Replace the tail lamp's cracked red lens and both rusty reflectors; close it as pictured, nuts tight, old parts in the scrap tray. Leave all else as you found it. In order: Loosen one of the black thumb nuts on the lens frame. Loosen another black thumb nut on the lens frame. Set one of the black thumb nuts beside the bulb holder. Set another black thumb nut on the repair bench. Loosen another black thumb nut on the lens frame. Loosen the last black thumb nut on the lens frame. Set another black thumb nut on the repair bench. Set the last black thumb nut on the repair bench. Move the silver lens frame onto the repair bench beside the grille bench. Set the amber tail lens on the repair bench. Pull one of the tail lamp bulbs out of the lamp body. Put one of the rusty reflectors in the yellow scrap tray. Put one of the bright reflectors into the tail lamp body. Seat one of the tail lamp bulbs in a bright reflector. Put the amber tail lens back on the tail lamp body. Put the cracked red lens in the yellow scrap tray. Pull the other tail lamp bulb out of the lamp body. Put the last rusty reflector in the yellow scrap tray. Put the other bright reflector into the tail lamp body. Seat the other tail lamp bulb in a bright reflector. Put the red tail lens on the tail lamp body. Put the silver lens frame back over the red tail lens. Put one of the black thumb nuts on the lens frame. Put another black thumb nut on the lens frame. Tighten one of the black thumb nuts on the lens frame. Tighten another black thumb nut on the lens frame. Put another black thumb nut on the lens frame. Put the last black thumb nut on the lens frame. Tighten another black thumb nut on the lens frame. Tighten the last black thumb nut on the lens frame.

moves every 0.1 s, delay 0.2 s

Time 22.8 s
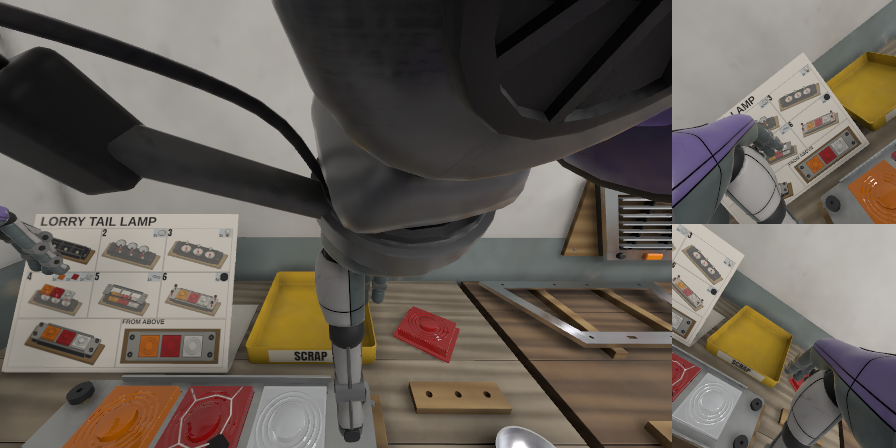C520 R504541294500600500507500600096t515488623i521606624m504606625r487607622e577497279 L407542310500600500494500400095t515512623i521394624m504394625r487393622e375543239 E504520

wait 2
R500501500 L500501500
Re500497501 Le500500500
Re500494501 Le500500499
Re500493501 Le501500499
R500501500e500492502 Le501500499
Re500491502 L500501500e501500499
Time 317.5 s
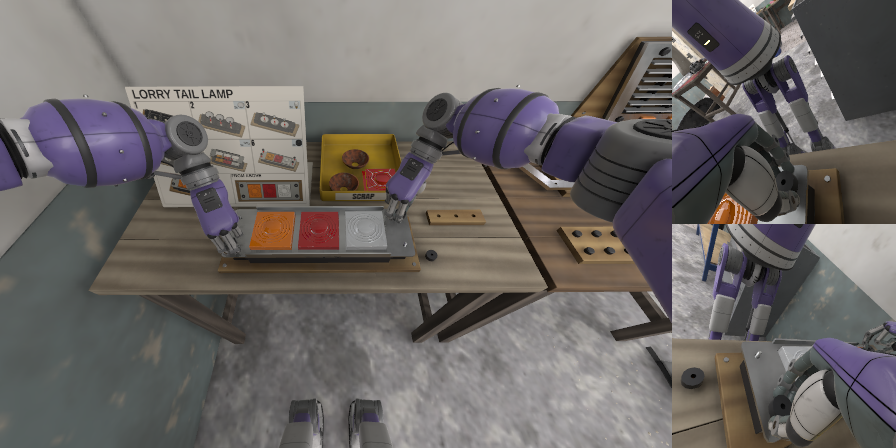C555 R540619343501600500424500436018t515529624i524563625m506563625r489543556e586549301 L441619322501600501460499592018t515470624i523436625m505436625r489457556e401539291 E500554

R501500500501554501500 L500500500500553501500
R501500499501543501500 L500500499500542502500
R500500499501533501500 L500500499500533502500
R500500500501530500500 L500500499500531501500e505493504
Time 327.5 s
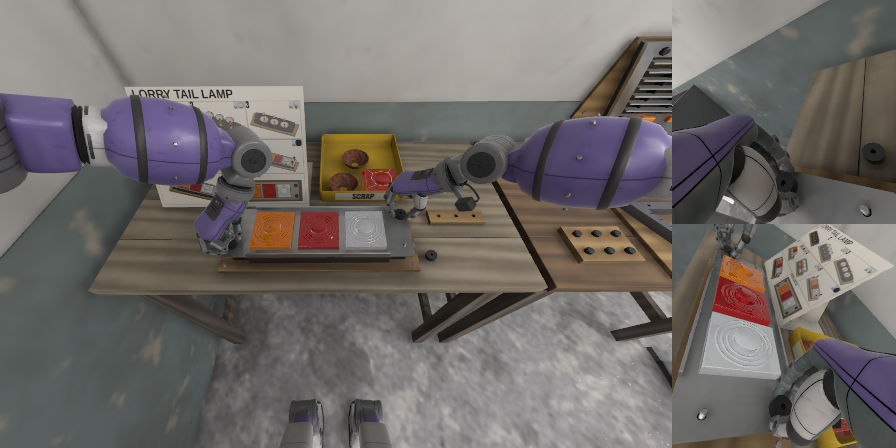C555 R540619343500600500416500555018t514530624i524563626m505563625r490543556e608538285 L441619323501600500575499566018t514470624i524438624m506436624r490457556e411536299 E500554

hold
Rt502513496i499493497m500494498 Lt501487496i499506498m500505498
R500500500500499500500t500502500i500499500m500499500 L500500499500498500500t500498500i500501500m500501500
R500500500500497500500t500499500i500501500m500501500 L500500499500497500500t500501500i500499500m500499500
R500500500500495500500t500499500i500501500m500502500 L500500499500495500500t500501500i500498500m500498500
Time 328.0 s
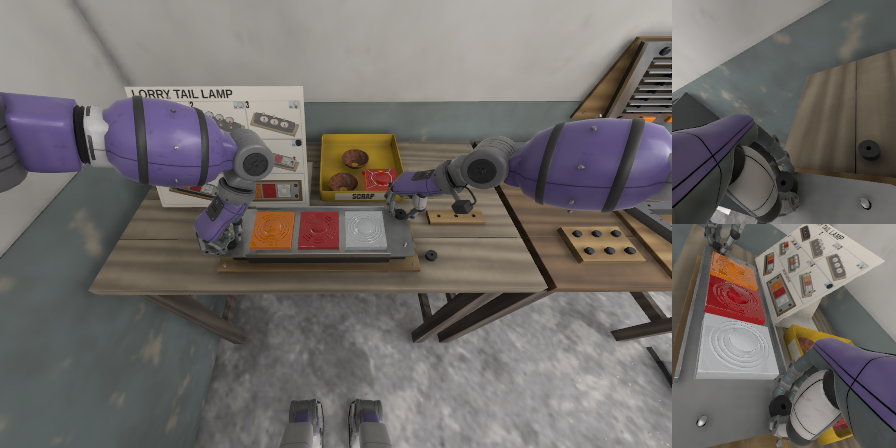C555 R540618343500600500418500557018t514530624i524563626m505563625r490543556e608538284 L441619323500600500577500564018t514471624i524438624m506436624r490457556e412536299 E500554

R500500500500492500500t500498500i500502500m500502500 L500500499500492500500t500501500i500498500m500498500
R500500500500486500500t500498500i500502500m500503500 L500500500500486500500t500501500i500497500m500497500
R500500500500478499500t500495500i499507500m500505500r500499503 L500500500500478500500t500503500i500497500m500497500
R500501500500466499500t500496500i499505500r500498506 L500500500500466500500
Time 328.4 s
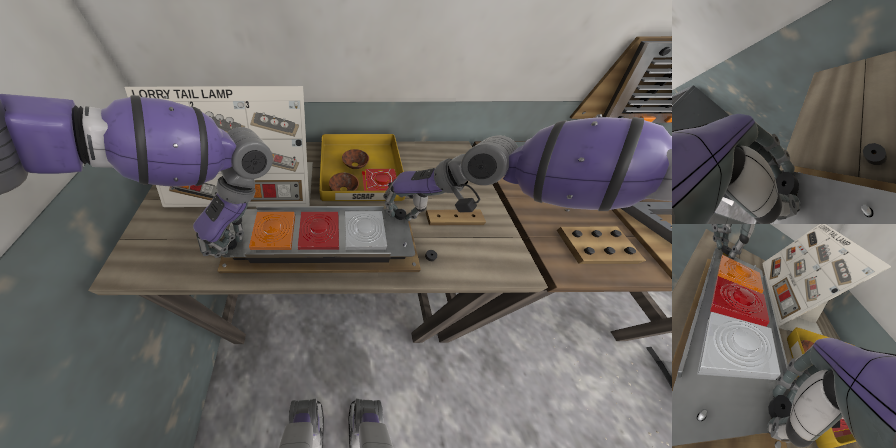C555 R540618343500600500414500550023t514528624i524565626m505566625r490543556e608539285 L441619322500600500572500570023t514474624i524436624m506434624r490457556e411536299 E500554

R500500500500457500500m501503500r500497506 L500500501500458500500e492505495
R499500500500449501500t501499500m501501500r500499506 L499500501499451500500t501501500i500498500m500499500r500501504
R499500500500444500500r500500504 L500500501500446499500i500498501m500499501r500501505e481505486
R499500501500441499500i500500499r500500503 L499500500500443499500i500498501m500498501r500501506
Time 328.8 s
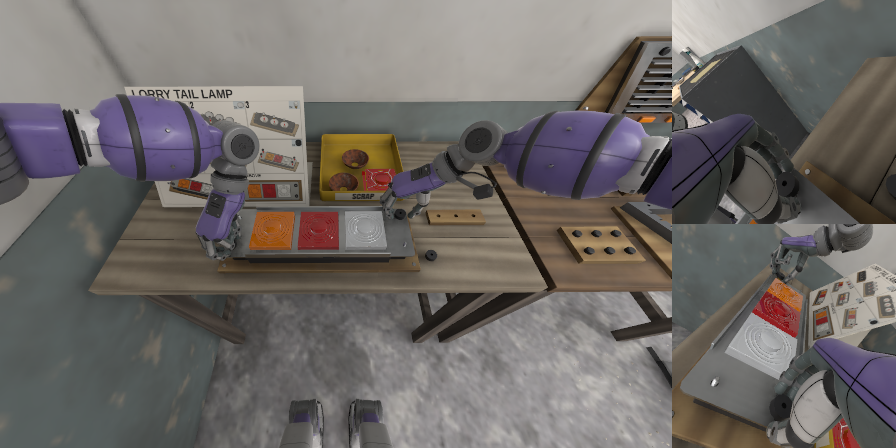C555 R540618343500600500400500505032t514523624i524571626m506570625r490540561e603544289 L441619322499600500532500595028t514476624i524433624m506431624r490457556e409538297 E500554

R499500500500441499500r500500502 L499500500500443500500r500501506e472502475
R500500500500441499500 L499500500500442500500i500499500r500501505
R501500500500441498500 L500500500500442499500e467498464
R501500500501440498500 L500500499500442499500
